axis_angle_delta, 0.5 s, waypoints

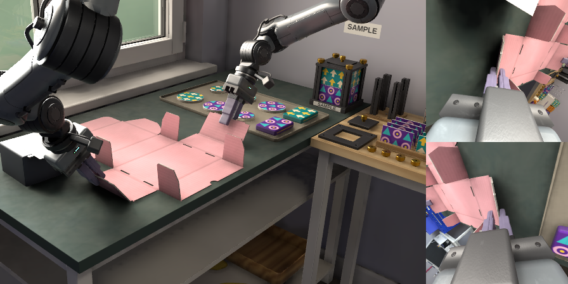R 217 -225 802, 0 55 -84, 0 -84 -55, 14. L 216 227 801, 0 -56 -83, 0 -83 56, 8. Base. Camera -605 844 1330, 58 -71 -40, -76 -64 4

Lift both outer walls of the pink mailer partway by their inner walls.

right position: 0.0 0.0 0.0; gripper: 0.1
left position: 0.0 0.0 0.0; rotation: -0.97 -0.24 0.06 0.1; gripper: 0.0
base: 0.0 0.0 0.0
